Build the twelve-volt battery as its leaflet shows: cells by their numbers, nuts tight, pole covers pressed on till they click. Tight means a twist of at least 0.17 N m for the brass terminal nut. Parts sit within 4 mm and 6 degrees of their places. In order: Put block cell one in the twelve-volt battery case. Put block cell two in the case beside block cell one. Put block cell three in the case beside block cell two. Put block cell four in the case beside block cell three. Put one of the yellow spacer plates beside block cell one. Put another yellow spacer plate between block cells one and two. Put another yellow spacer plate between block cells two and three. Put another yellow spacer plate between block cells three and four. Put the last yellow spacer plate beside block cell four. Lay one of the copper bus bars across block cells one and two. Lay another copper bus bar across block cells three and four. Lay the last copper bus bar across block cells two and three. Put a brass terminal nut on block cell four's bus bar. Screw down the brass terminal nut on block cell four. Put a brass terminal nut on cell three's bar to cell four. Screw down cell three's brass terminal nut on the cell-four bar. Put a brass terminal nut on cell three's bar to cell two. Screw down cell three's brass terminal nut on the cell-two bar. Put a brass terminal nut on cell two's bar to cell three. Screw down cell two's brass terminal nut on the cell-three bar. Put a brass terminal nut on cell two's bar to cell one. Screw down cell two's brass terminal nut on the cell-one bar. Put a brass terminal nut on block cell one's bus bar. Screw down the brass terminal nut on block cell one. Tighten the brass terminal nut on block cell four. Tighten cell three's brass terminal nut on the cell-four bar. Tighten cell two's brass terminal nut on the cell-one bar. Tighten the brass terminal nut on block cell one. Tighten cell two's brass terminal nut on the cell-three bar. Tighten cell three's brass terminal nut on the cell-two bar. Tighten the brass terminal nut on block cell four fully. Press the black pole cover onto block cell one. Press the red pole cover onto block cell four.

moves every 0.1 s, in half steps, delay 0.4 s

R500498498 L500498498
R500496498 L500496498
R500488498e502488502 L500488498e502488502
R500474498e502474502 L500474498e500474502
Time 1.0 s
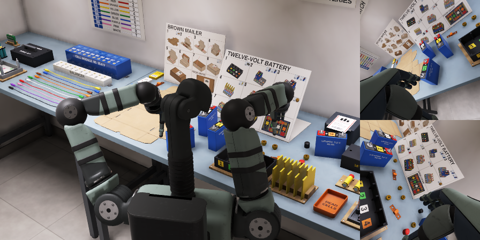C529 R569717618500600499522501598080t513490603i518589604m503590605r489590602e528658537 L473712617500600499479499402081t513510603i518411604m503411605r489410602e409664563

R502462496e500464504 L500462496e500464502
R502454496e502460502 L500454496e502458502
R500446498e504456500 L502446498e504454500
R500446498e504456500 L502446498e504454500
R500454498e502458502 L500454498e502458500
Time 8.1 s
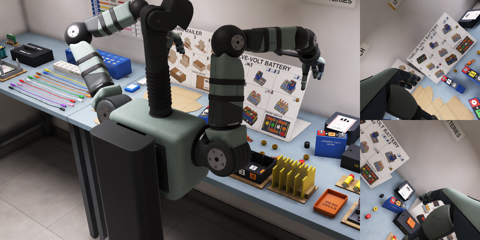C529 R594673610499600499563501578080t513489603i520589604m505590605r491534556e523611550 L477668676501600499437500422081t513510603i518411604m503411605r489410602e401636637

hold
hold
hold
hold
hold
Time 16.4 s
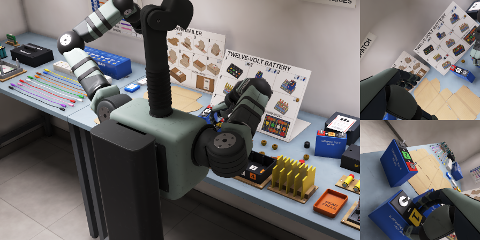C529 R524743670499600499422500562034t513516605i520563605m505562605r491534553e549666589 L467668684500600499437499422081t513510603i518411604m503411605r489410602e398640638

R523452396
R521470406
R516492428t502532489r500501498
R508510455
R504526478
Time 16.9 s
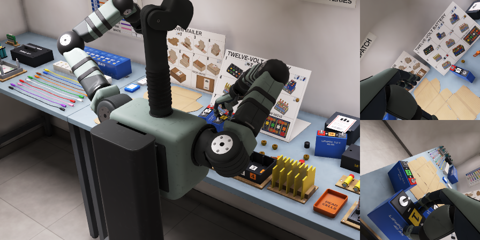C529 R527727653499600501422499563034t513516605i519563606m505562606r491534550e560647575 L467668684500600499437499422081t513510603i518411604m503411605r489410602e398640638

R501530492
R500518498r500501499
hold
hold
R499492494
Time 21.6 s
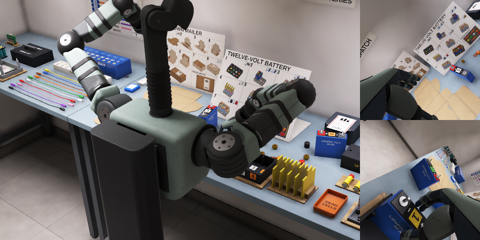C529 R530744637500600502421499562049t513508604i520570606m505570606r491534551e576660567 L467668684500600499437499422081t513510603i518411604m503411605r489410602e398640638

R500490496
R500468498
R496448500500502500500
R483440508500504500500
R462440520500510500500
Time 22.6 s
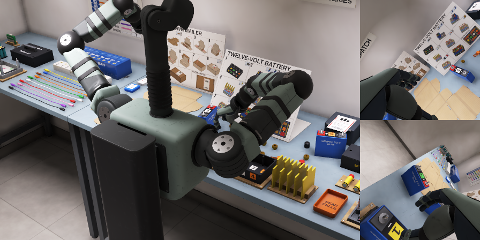C529 R522729642500600501426499567047t513509605i520569606m505569606r491534555e571652569 L467668684500600499437499422081t513510603i518411604m503411605r489410602e398640638

R399512555500526502500e411532562
R410526548500524500500e415544554
R427536539500518500500
R454538524502512500500
R479532510
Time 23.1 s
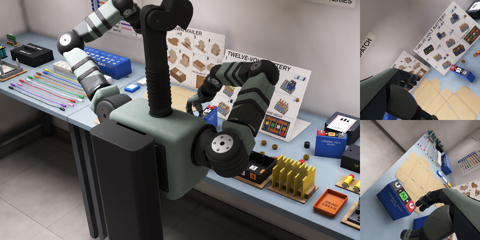C529 R497727657500600499442500581047t513509605i520569606m505569606r491534555e552651583 L467668684500600499437499422081t513510603i518411604m503411605r489410602e398640638

R494518501
hold
R502498498
hold
R500504498t500498500i500502500m500503500
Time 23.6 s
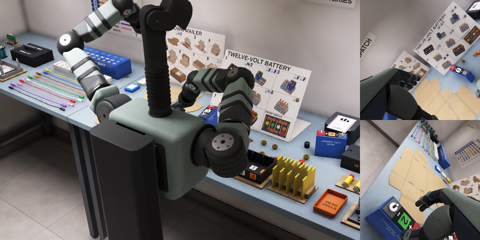C529 R483736665500600499452500588047t513509605i520569606m505569606r491534555e536661593 L467668684500600499437499422081t513510603i518411604m503411605r489410602e398639638

R502522498t500497500i500503500
R502538498
R502538498
R500528498
R500514496
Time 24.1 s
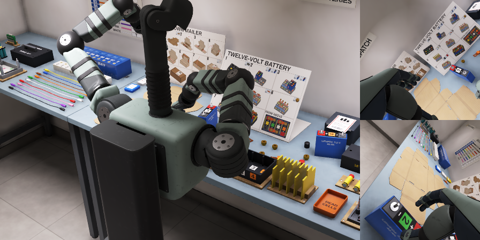C529 R483737666500600500452500588049t513509605i520570606m505571606r491534555e536661593 L467668684500600499437499422081t513510603i518411604m503411605r489410602e398640638

hold
hold
Rt500502500i500498500m500497500
Rt500505500i500496500m500495500
Rm500495500
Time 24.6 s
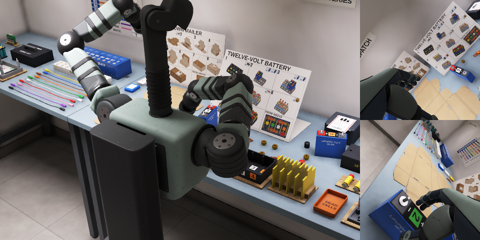C529 R483745666500600500452500588053t513507605i520572606m505572606r491534555e535666594 L467668684500600499437499422081t513510603i518411604m503411605r489410602e398640638

Rt500505500i500496500m500494500
Rt500504500i500496500m500494500
Rt500504500i500495500m500494500
Rt500504500i500495500m500499500
Rt500504500i500494500m500500499
Rt500501500i500498500m500497499
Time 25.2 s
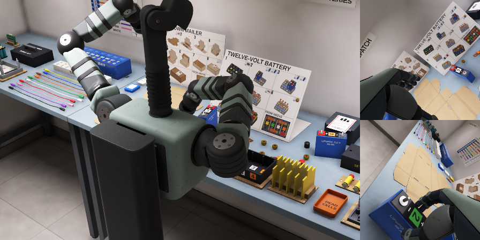C529 R484745666500600500452500588041t513512605i520567606m505566606r491534555e535666594 L467668684500600499437499422081t513510603i518411604m503411605r489410602e398640638

Rt501513497i500492498m500490497r500500499
Rt502525493i499486497m499484495r500500497
Rt503532489i499483496m499482494
R500490496i498484496
R500466496t503531489i498483496m500482494r500500498
R502438496502502502500r500500498
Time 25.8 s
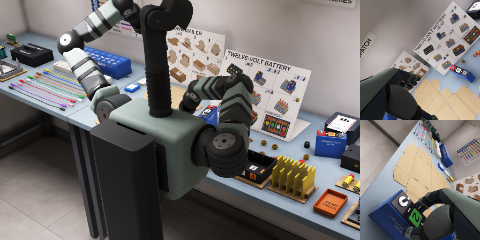C529 R483745666500600500452500588036t513515605i520564606m505564605r491534555e535666594 L467668684500600499437499422081t513510603i518411604m503411605r489410602e398640638

R507408491502508502500r500500498
R518400480500520500500e516444478
R538402458500542500500r500501498e526438472
R561414438500564500500e529430461
R577426423500582500500
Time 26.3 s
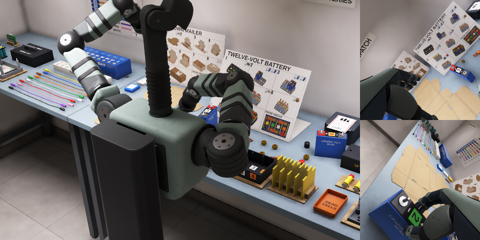C529 R484737666499600500453500588034t513516604i520563605m506563606r491534551e536659592 L467668684500600499437499422081t513510603i518411604m503411605r489410602e398639638

R584438414500592500500r500501498
R586448412500594500500e489440465
R588456412500596500500e464426455
R590464411500600498500e441414443
R594468409498602498500e428418438
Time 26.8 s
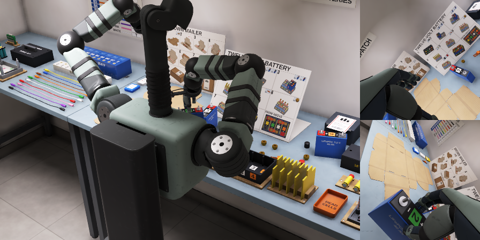C529 R498716652499600500505500600034t513516604i520563605m506563606r491535549e543641582 L467668684500600499437499422081t513510603i518411604m503411605r489410602e398639638

R596474407498602500500e439436445
R598478407500602500500e456458456
R598482407500602500500e479478472
R596486407498600500500e492486479
R592490409498598500500e503490486
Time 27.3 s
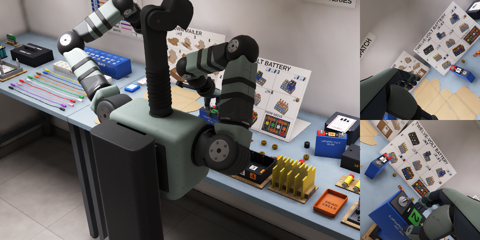C529 R519707631500600500575500566034t513516604i520563605m506563606r491535547e533625570 L467668684500600499437499422081t513510603i518411604m503411605r489410602e398640638

R588496414498594500500e513496493
R573506425498580500500e522504500
R555514443500562500500e514506503
R533520465500536500500e511508509
R514520483500516500500e509510513
